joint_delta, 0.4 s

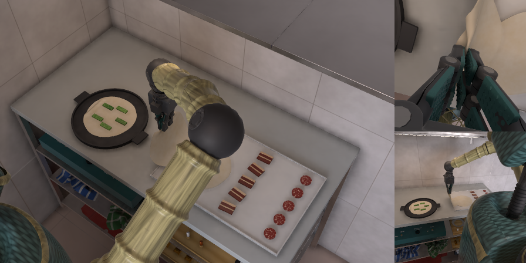R joints 128 11 47 96 -49 -60 57, 738 48 145, -1 0 -100, 2 -100 0, 4. Torso joints 553. Camera -17 -600 1340, 51 35 -78, 55 -83 -1

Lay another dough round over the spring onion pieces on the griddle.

R510447545438540449511503
